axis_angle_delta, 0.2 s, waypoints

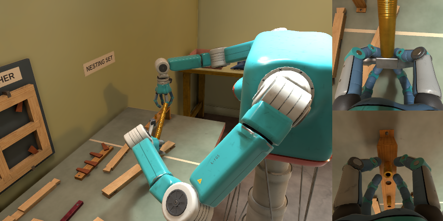R 554 -303 882, -1 0 -100, -67 75 0, 33, tips 0 -24 123, 23 0 123, 0 23 123, -24 0 123. L 440 97 882, 10 -69 -72, -70 -56 44, 28, tips 0 21 121, 21 0 121, 0 -21 121, -21 0 121. Base. Camera 70 853 1482, 34 -83 -45, -93 -36 -4

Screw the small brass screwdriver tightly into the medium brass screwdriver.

right position: 0.0 0.0 -0.2; rotation: 0.53 0.14 -0.84 0.7; gripper: 3.3; thumb: 0.0 0.0 0.0; index: 0.0 0.0 0.0; middle: 0.0 0.0 0.0; ring: 0.0 0.0 0.0
left position: 0.0 0.0 0.2; rotation: -0.76 0.59 -0.27 0.5; gripper: 1.3; thumb: 0.2 -2.8 -1.8; index: -3.9 0.8 -3.4; middle: 1.0 3.0 -2.1; ring: 3.1 1.0 -2.1
base: 0.0 0.0 0.0
